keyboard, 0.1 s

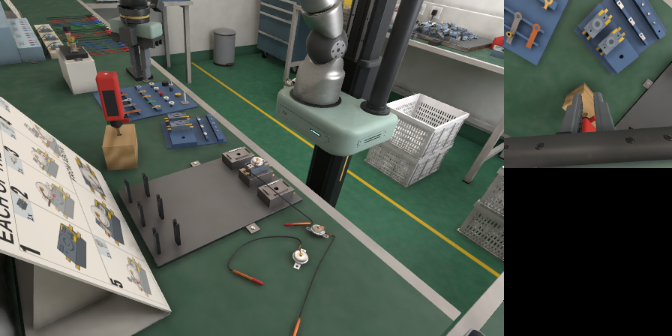R -254 303 781, 0 100 0, 95 0 -30, 15. Base. Camera 503, 5 60 80, 100 -8 0

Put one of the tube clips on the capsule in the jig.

> d11 f10 w2 e4 x1
